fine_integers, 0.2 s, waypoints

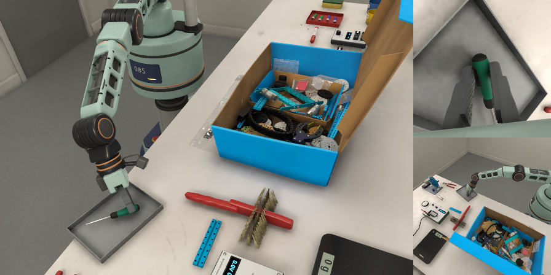R 798 380 11, 21 43 -88, 66 60 45, 17. Camera 1217 836 760, -66 -36 -66, -43 90 -6
79846,37950,1109,11533,27824,7629,1749

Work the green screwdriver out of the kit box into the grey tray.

79788,37947,622,11614,27775,7621,884
